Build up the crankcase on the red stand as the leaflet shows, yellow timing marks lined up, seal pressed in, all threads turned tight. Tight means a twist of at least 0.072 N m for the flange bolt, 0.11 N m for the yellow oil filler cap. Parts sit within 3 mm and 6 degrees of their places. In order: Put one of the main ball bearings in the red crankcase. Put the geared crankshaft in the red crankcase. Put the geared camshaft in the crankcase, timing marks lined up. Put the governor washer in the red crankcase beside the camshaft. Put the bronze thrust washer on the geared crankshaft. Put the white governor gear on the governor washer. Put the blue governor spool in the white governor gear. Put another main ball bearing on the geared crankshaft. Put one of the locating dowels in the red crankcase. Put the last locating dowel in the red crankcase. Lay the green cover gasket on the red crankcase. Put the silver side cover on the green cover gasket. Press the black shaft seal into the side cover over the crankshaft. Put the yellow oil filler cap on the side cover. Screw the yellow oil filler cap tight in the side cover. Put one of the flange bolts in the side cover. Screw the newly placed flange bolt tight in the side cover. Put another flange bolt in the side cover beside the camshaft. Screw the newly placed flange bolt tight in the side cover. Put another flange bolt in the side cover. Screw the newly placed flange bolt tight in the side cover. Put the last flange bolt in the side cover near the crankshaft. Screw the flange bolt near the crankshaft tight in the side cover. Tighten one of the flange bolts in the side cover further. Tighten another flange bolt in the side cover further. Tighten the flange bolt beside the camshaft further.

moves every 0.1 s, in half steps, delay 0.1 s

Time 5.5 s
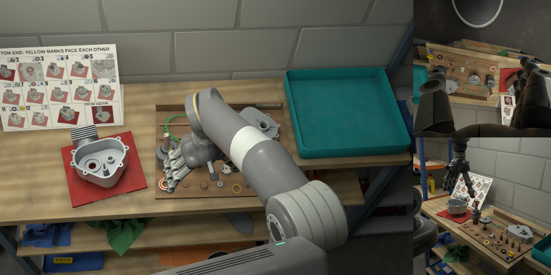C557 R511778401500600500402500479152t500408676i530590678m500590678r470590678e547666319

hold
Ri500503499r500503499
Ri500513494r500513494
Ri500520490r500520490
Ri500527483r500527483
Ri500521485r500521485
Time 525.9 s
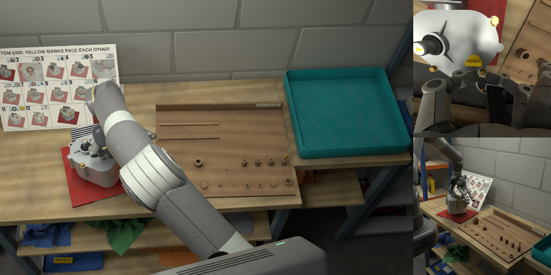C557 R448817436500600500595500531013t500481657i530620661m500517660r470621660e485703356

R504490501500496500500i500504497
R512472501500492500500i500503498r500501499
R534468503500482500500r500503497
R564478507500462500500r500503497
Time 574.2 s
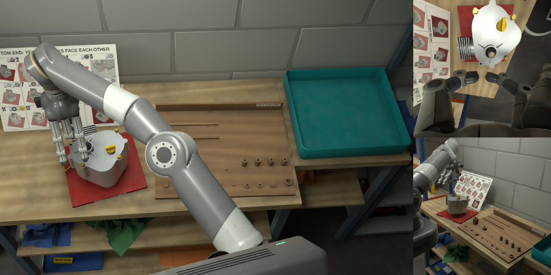C557 R414796447502600501524500403012t500481658i530624657m500517660r470618662e493735388

R502500501500504500500t500505500m500495500r500506494
R502500501500516500500
R500498500500526500500m500495500
R501500498500520500500t500504500m500495500
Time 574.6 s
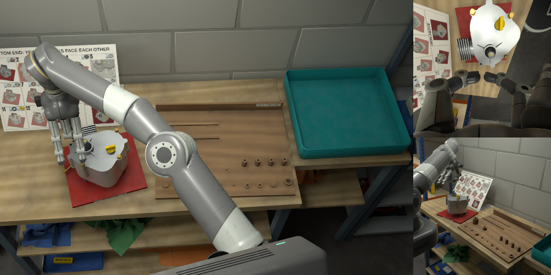C557 R414796447502600501513500401004t500485658i530624657m500512660r470619662e492735388

R501500498500522500500m500495500
R500498500502552501500t500504500m500496500
R500500500502580501500t500504500
R500500500502590501500t500501499i500499501m500497498r500505496
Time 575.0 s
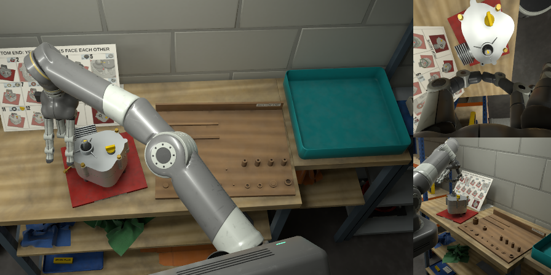C557 R414796447502600501475501403000t500488658i530624657m500509661r470619662e493735388

R499500502502592501500t500501499i500494505m500496498r500502498e498506501
R500500500502590501500i500493506m500495498r500499500
R500502500502578501500i500493506r500498502
R500498500500544500500i500494505
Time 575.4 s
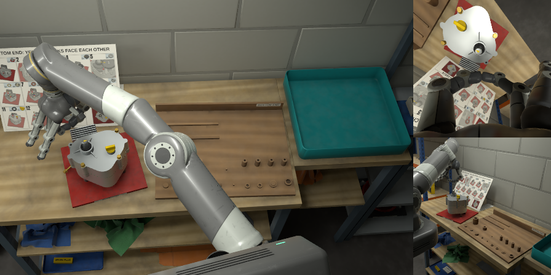C557 R414796447502600501420502440000t500488658i530618663m500508661r470615665e492735388

Rt500502499i500496503r500502498
Ri500499501r500501499
Ri500499500
Rt500501499m500498498
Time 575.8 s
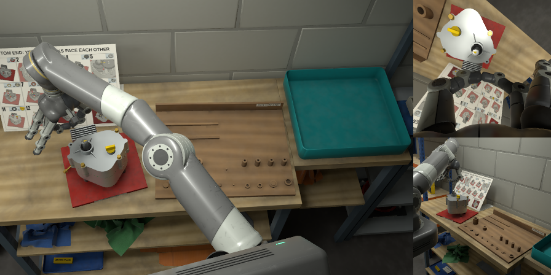C557 R414796447502600500417502444000t500488658i530615665m500507661r470613666e491736387

R501500498500492500500t500498499i500503498m500501499r500505496
R500498500500476500500t500495499i500509493m500507499r500509492
R502498501500444500500t500493500i500509492m500509500r500508493
R502500501498416499500i500505495
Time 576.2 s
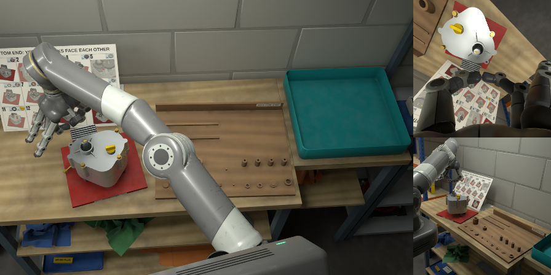C557 R414796447502600501432502427006t500484657i530620662m500513660r470616664e492735388

R502500501498406499500t500497500r500505496
R501500498498404499500t500499500m500501500e505502504
R500500500498406499500i500505496r500505496
R502502501498410499500r500505496
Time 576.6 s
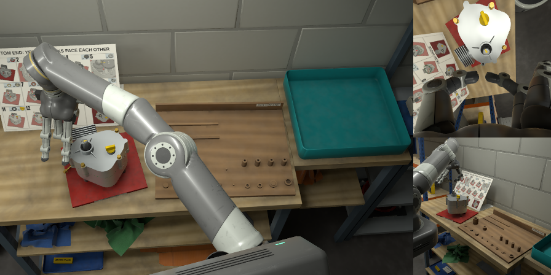C557 R414796447502600501498501400012t500481657i530619662m500517660r470620661e492735388

R500500500500442500500r500504496
R500498500500480500500i500504496
Rr500504496
hold
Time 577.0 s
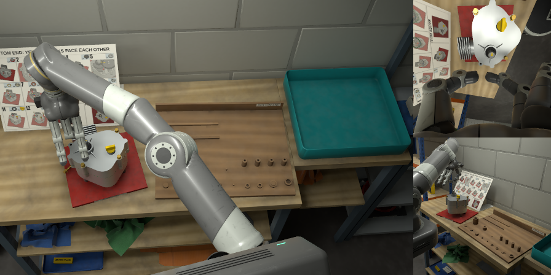C557 R414796447502600501525500403012t500481658i530622659m500517660r470620661e492735388

R502500501500502500500t500503500i500503497m500497500r500504496
R502500501500514500500t500505500i500503497m500495500
R500500500500528500500m500495500
R498500499500524500500t500504500m500495500
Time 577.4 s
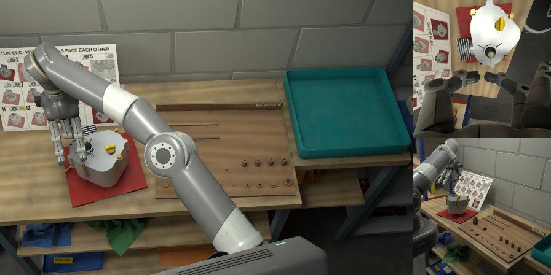C557 R414796447502600501514500401005t500485658i530621660m500513660r470620661e492735388

R500500500500518500500t500504500m500495500
R502500499502542501500m500495500
R501500498502572501500t500504500
R500498500502586501500t500499500m500499499e499506502
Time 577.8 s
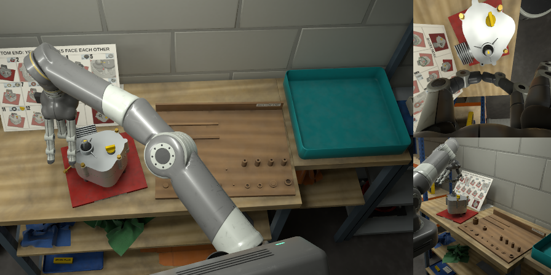C557 R414796447502600501480501402000t500488658i530621661m500508661r470620661e492735388

R498500499502590501500t500501499i500502498m500496498r500503498
R499502502502590501500t500502499i500499500r500500499
R500500500502586501500t500502499i500498501m500496498r500499501
R501498498501554502500i500499500r500495504
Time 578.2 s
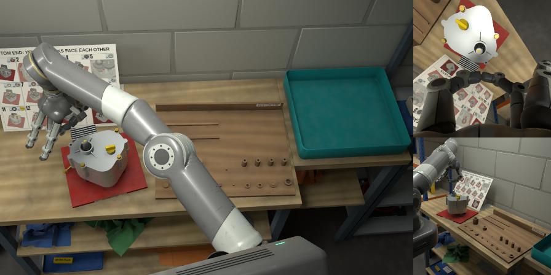C557 R414796447502600501422502437000t500488658i530616665m500507660r470620661e491736387

R502498501499520502500i500502499r500493505
Rr500497503
R500502500500498500500i500503497r500497502
Ri500501499r500497502
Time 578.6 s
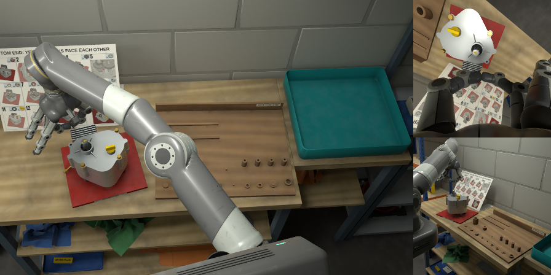C557 R414796447502600501417502444000t500488658i530616664m500507660r470615665e492735388

Ri500498501r500498501
Ri500496503r500498501
R500498500500494500500t500500499i500499501m500500498r500502498
R500496500500486500500t500496500i500506496m500505500r500508494
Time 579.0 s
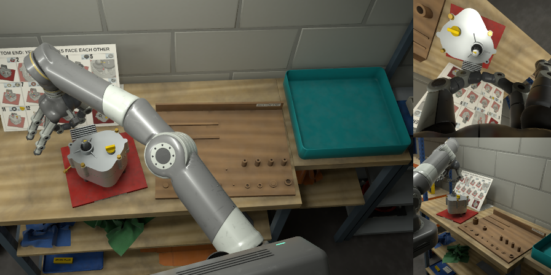C557 R414796447502600501418502442000t500488658i530614666m500508660r470612667e492735388

R500498500498456499500t500493500i500510492m500509500r500512491
R502500501498422499500i500509492
R500502500498406499500i500505495r500505495
R502498501498404499500t500499500r500502498e503502503
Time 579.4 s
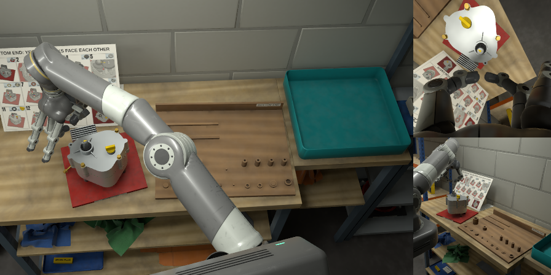C557 R414796447502600500457501410011t500481658i530624658m500516660r470623658e492735388

R501500498498404499500
R500502500501406498500
R500500500501432498500
R500498500500470500500
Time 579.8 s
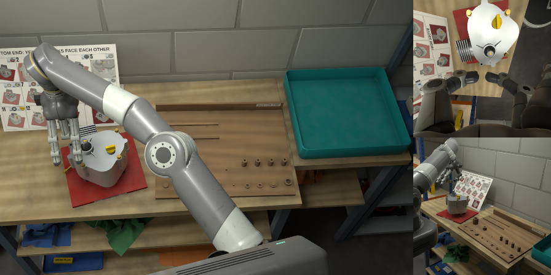C557 R414796447502600501522501402012t500481658i530624657m500517660r470625657e492735388

R502500501
hold
Rt500501500m500499500
R499500498500518500500t500505500m500495500
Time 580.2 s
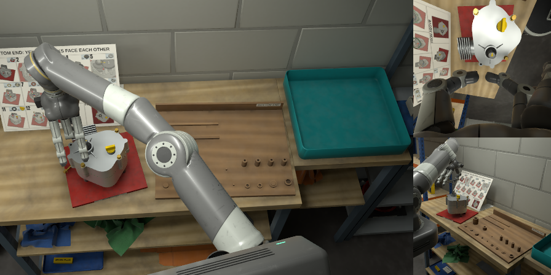C557 R415796447502600501524501403012t500481658i530624657m500516660r470624657e493734388

R500500500500546500500
R500500500500546500500t500505500m500495500
R500500500500526500500t500504500m500495500
R500500500502530501500t500504500m500495500
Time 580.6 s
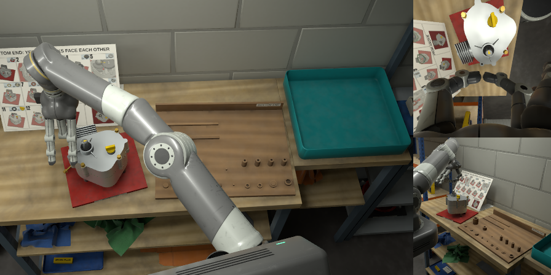C557 R414796447502600500497501400000t500487658i530624657m500510660r470624657e492735388

R500500500502556501500t500504500e503504503
R500498500502572501500t500500499m500498499
R499500502502576501500t500501499i500497503m500496498r500496504
R500498500501576502500i500495504r500494505
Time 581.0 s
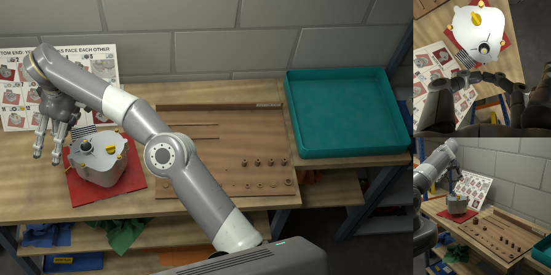C557 R414796447502600501449502414000t500488658i530624657m500508660r470624657e492736388

R501500498501576502500t500502499i500494505m500496498r500493506
R502498501500554500500i500493505r500494504
R502500501500522500500i500495504r500494505
R500502500500504500500i500495504r500494504
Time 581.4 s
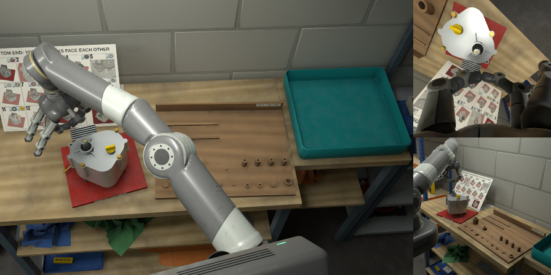C557 R414796447502600501420502441000t500488658i530616663m500508660r470616664e492735388

Ri500496503
R500498500i500495503r500498501
Rr500499501
hold
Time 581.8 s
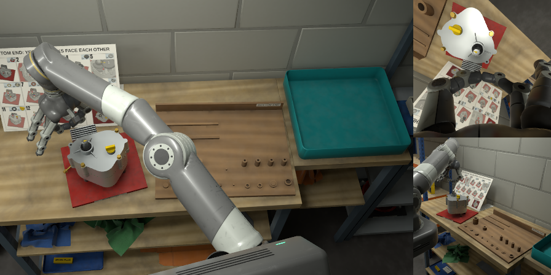C557 R414796447502600501420502441000t500488658i530611667m500508660r470612667e492735388

R500500500500496500500t500500499i500502500m500499498r500501500
R500498500500490500500t500497500i500506496m500503499r500507495
R500498500500466500500t500493500i500511491m500508500r500511491
R502498501498430499500i500511491m500508500
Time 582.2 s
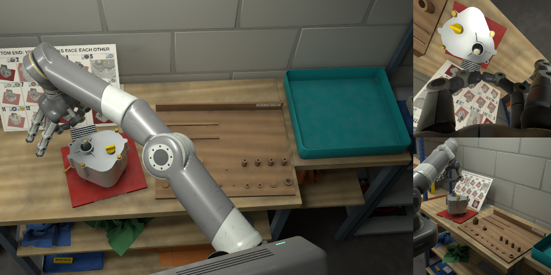C557 R414796447502600501428502431002t500485658i530616664m500511660r470617663e492735387

R502500499498410499500r500507494e505504505
R501502498498404499500
R502500501498404499500
R502498501498406499500r500501499
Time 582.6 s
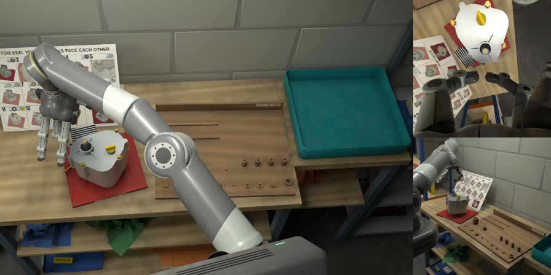C557 R414796447502600501492501400012t500481657i530625657m500517660r470624657e492735388

R502500499500426500500
R501502498500464500500
R502500501500492500500
hold
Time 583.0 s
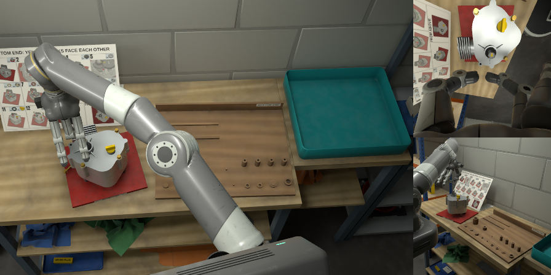C557 R415796447501600501526501404012t500481658i530625657m500517660r470625657e493734388

hold
R500500500500526500500t500505500m500495500
R500500500500546500500
R500500500500536500500
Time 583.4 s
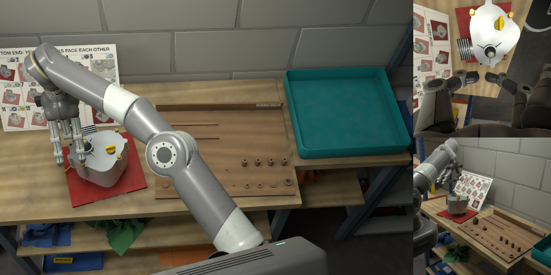C557 R414796447502600501509501400006t500484658i530625657m500513660r470625657e493735388

R500500500502524501500t500504500m500495500
R500500500502542501500e505502505
R500500500502568501500t500504500m500495500
R500500500500580500500t500504500
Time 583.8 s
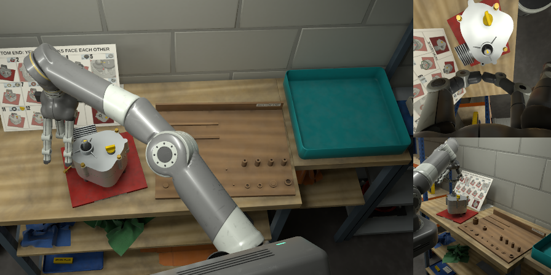C557 R414796447502600501473502404000t500488658i530625657m500509660r470625657e493735389

R500498500501582502500t500500499m500498499r500499501
R500498500501582502500t500501499i500495504m500496498r500495505
R502498501502578501500i500493506r500493506
R500502500500546500500t500502499i500492506r500493506
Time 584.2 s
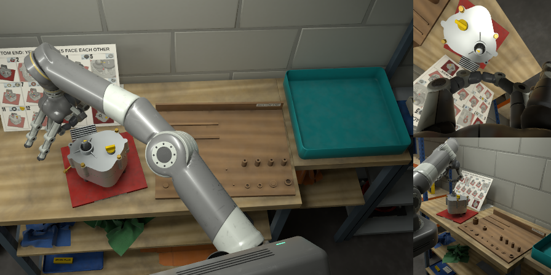C557 R414796447502600501422502438000t500488658i530621660m500508660r470621660e493734388

R500500500500514500500i500492506r500495504
Ri500493505r500496503
hold
hold
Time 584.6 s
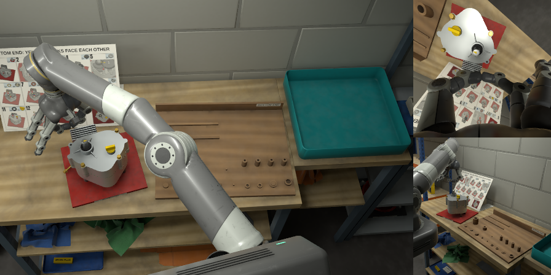C557 R414796447502600501418502443000t500488658i530612666m500508660r470615665e493734388

R500500500500494500500t500500499i500502499m500500499r500502499
R500498500500482500500t500496500i500509494m500505500r500506495
R500498500500450500500t500494500i500512491m500508500r500509493e503504503
R501500498498420499500t500494500m500507500
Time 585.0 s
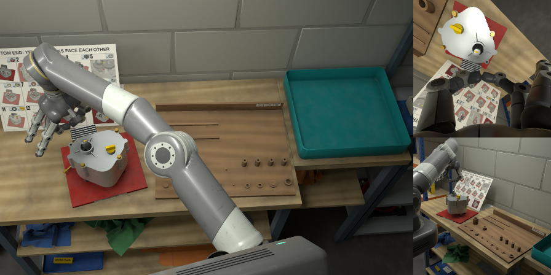C557 R414796447502600502431502428004t500485658i530620661m500512660r470620661e493735388

R502502499498408499500
R502500501498404499500i500502498r500502498
R500500500499404498500
R498500499499406498500
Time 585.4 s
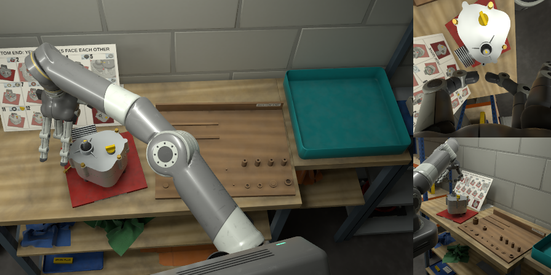C557 R415796447502600501496501400011t500482657i530623659m500516660r470624657e493734388

R500500500498434499500
R502498501500474500500i500503497
hold
hold
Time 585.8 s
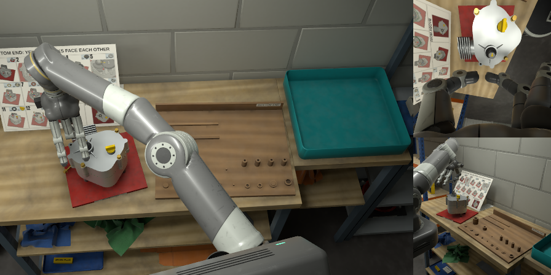C557 R415796447502600501526501403012t500481657i530623659m500516660r470625657e493734388

R500502500500542500500e501506502
R500502500501578502500
R502500501502560501500
R500498500500522500500
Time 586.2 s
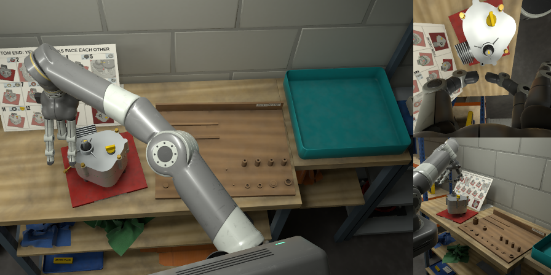C557 R415796447502600501488502401012t500481657i530623659m500516660r470625657e493734389

hold
hold
R502498501t500503500i500502498m500497500
Rt500505500m500495500
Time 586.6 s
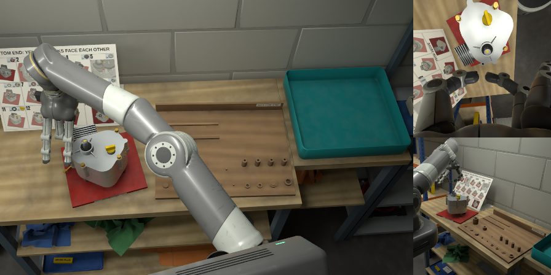C557 R414796447502600501487501401011t500482657i530622659m500516660r470625657e493735388

hold
Rt500504500m500495500
Rt500504500m500495500
Rm500495500
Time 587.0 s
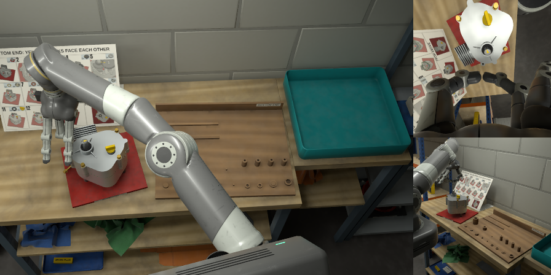C557 R414796447502600501487501401000t500487658i530621660m500510660r470625657e493735388

Rt500504500m500497500
R500500500500504500500t500500499m500498499
R500500500500512500500t500501499i500500499m500496498r500495504
R500500500500542500500t500501499i500498501r500493506
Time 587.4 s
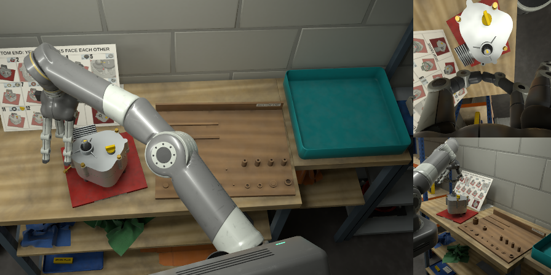C557 R414796447502600501483501402000t500488658i530621661m500508660r470624658e493735388

R500500500502578501500i500498502r500492506
R500500500502594501500r500493505e505504504
R502500501501596502500i500501499r500493505
R501500502501568502500
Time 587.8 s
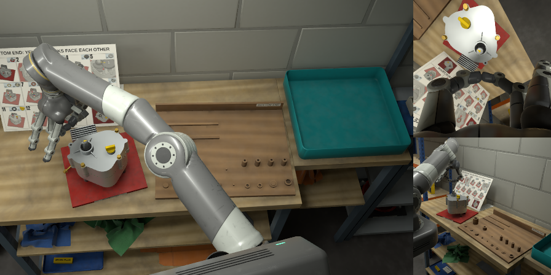C557 R414796447502600501425502434000t500488658i530617664m500507660r470614665e493735389

R500498500500526500500r500496503
hold
hold
hold
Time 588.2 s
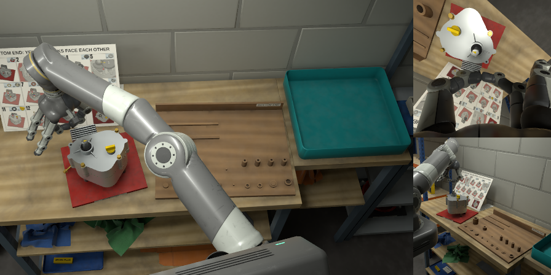C557 R414796447502600501418502443000t500488658i530613667m500507660r470611668e492735388

hold
R502498501500494500500t500501499i500505496m500498498
R500498500500482500500t500498500m500501499r500505497
R502498501500452500500t500495500i500509492m500507500r500511492
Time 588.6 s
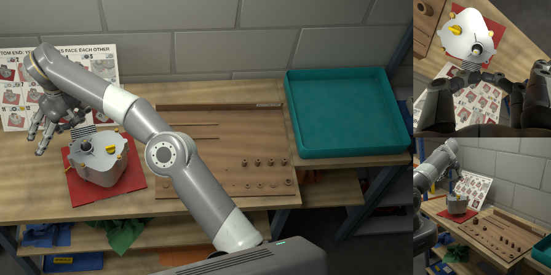C557 R414796447502600501422502437000t500487658i530614666m500508660r470612667e493735388

R501500498500420500500t500493500i500509492m500509500r500513490
R502500501498406499500t500495500i500509492
R502500501499404498500
R499502498499404498500i500507494m500501500
